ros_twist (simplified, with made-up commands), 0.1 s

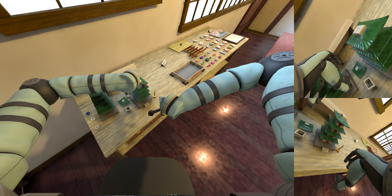R 420 -79 124, -1 0 -100, 100 0 -1, 28, tips 13 11 91, 13 67 92, 5 37 62. L 504 129 151, -5 10 -99, -86 -51 -1, 27, tips 13 -12 91, 13 -66 92, 5 -37 62. Base. Head 0 46. Camera 141 0 595, 60 0 -80, 0 -100 0

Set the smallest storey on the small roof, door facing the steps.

right_twist: {linear: {x: 0.000, y: 0.000, z: 0.000}, angular: {x: 0.00, y: 0.00, z: 0.00}}
right_gripper: {position: 0.028}
right_thumb: {thumb_x: 0.000, thumb_y: 0.000, thumb_z: 0.000}
right_index: {index_x: 0.000, index_y: 0.000, index_z: 0.000}
right_middle: {middle_x: 0.000, middle_y: 0.000, middle_z: 0.000}
left_twist: {linear: {x: -0.061, y: 0.000, z: -0.207}, angular: {x: 0.20, y: 0.08, z: -0.23}}
left_gripper: {position: 0.027}
left_thumb: {thumb_x: 0.000, thumb_y: 0.000, thumb_z: 0.000}
left_index: {index_x: 0.000, index_y: 0.000, index_z: 0.000}
left_middle: {middle_x: 0.000, middle_y: 0.000, middle_z: 0.000}
cmd_vel: {linear: {x: 0.000, y: 0.000}, angular: {z: 0.00}}
head: {pan: 0.00, tilt: 0.00}
